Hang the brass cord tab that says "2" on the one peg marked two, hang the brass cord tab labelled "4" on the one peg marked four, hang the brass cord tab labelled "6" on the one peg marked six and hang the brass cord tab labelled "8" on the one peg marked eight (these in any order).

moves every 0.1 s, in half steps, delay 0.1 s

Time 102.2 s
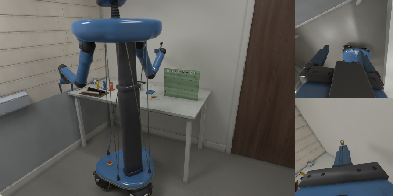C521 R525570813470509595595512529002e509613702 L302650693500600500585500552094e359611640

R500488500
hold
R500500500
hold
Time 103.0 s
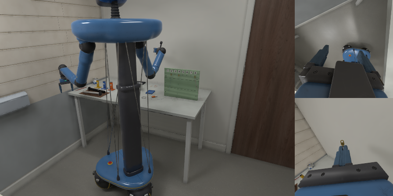C521 R524568813470506595595512529002e508613702 L302650693500600500585500552094e359611640

B480512500
B470517500
B462522500
B456526499
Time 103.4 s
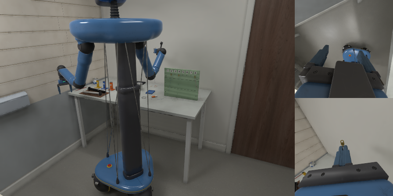C521 R524569802470506595595512529002e509613693 L302650682500600499585500552094e359611631

B452529499
B450529499
B451529500
B454527500
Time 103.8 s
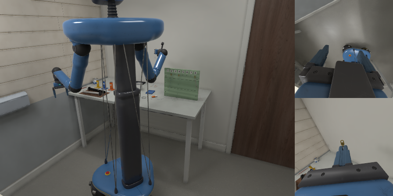C521 R525568776470506595595511529002e509613668 L303650656500600500586500552094e359611607

B459524500
B466519499
B475514499
B485509500
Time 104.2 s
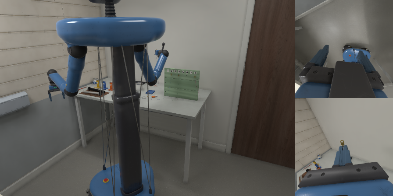C521 R526567755471505595595511529002e510613647 L303650636500600501586500552094e360611585

hold
R499506510500500500500
R499504508
hold
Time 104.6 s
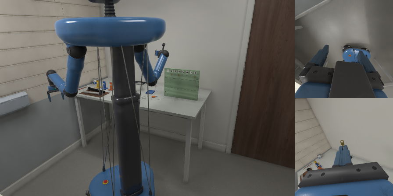C521 R526568754471505595595511529002e510613643 L303650634500600500586500552094e360611581

hold
hold
hold
hold
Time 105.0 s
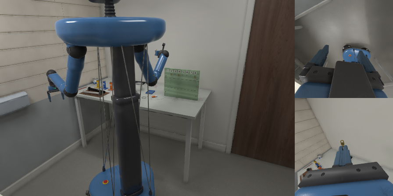C521 R526568753471505595595511529002e510613643 L303650634500600500586500552094e360611581

hold
hold
R499498492
R499494478502500500500
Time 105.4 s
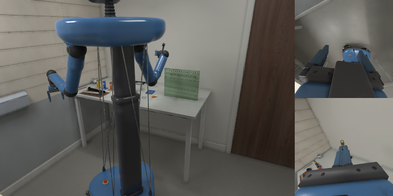C521 R526568754471505595595512529002e510613643 L303650634500600500586500552094e360611581

R495490454506502497500
R489488429507502495500
R488484403507504493500
R489482382509506491500
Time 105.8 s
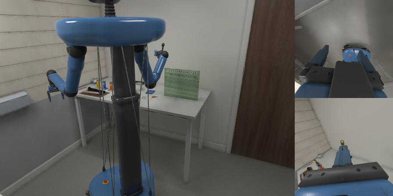C521 R524566741472502596596508527002e507616636 L303650634500600500586500552094e360611581

R495484373509508491500
R507486374509510493500
R526488379507514495500
R546494386505520495500
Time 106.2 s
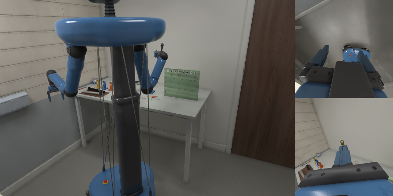C521 R525563714480498598598500520002e500622619 L303650634500600500586500552094e360611581

R574506402504528497500
R597518421502532502500
R610538439498532502500
R615556455494532503500
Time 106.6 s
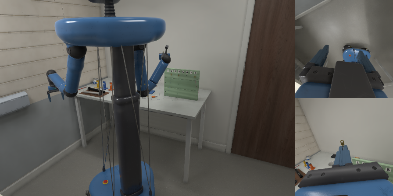C521 R542565693501496600600499499002e493624608 L303650634500600500586500552094e360611581

R608576466491530505500
R599592473487526506500
R590604479484524504500
R582610484485522506500
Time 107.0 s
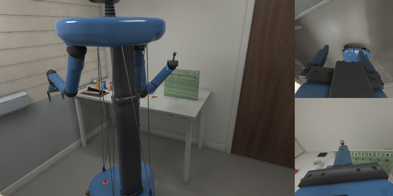C521 R564583686521504598598501479002e490625606 L303650634500600500586500552094e360611581

R579614488485522506500
R575614491483524507500
R571606500484524504500
R564592511486522502500
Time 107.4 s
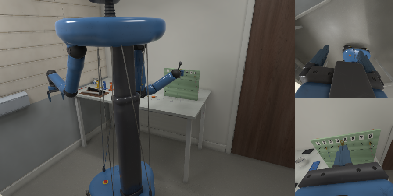C521 R581607683536516592593502463002e488625605 L303650634500600500586500552094e360611581

R547566519488516502500
R528540522492510499500
R512518514
R505506505
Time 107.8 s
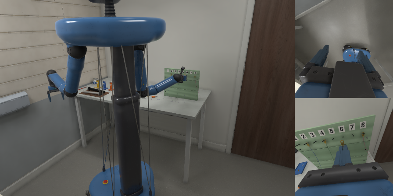C521 R590620687545523586589500454002e491625606 L303650634500600500586500552094e360611581

hold
hold
R500498500
hold
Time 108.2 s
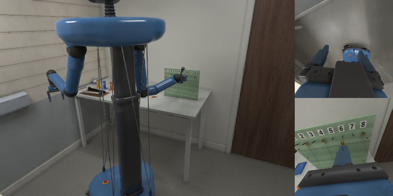C521 R590620688545523586589499454002e492625607 L303650634500600500586500552094e360611581

hold
R500500500
hold
hold
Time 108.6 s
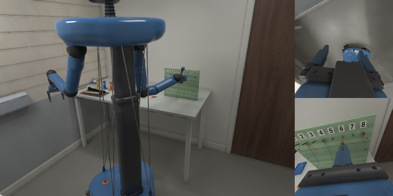C521 R590620688545523586589499454002e492625607 L303650634500600500586500552094e360611581

hold
R505502509
R511506519
R514510526
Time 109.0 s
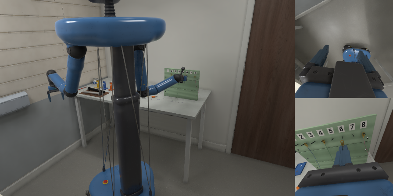C521 R591620689545522586589499454002e492624607 L303650634500600500586500552094e360611581

R515510530
R514508526
R511506519
R508502515
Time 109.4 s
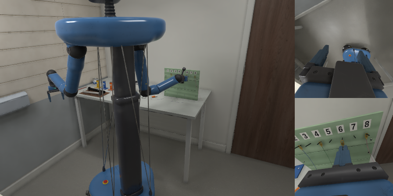C521 R594623695545523586589500454002e496624609 L303650634500600500586500552094e360611581

R506504513
R506504513
R508504515
R509504517
